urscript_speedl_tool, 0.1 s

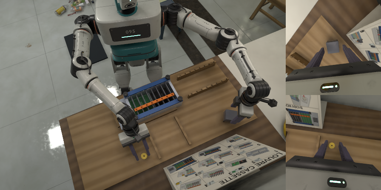R -68 942 142, 20 86 -47, -92 0 -38, 48. L 393 918 333, 0 100 0, -22 0 -98, 80. Base. Camera 1006, -6 89 44, 100 7 0

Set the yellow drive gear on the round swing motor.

speedl(in_tool([0.000, -0.017, 0.013, -0.03, -0.03, -0.12]), a=5) # right
rq_move(160) # right
speedl(in_tool([0.000, 0.000, 0.000, 0.00, 0.00, 0.00]), a=5) # left
rq_move(96) # left
set_base([0.000, 0.000, 0.00])
